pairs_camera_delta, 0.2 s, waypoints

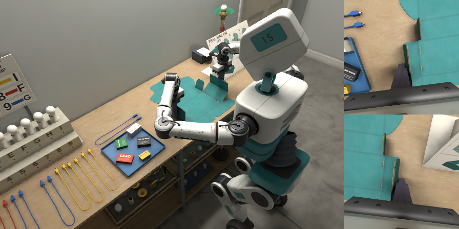R 314 -196 1686, 5 72 69, 75 -49 44, 0. L 12 3 1506, 6 72 69, 75 -49 44, 0. Base. Camera 1858, -6 -72 -69

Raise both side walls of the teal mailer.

R: position x=+39 y=-7 z=+12 rotation rx=+0.0 ry=+0.1 rz=-0.1 grip=+1 | L: position x=-18 y=+30 z=-23 rotation rx=-0.1 ry=+0.0 rz=+0.0 grip=+1 | base forward=+0 left=+0 turn_left=+0.0
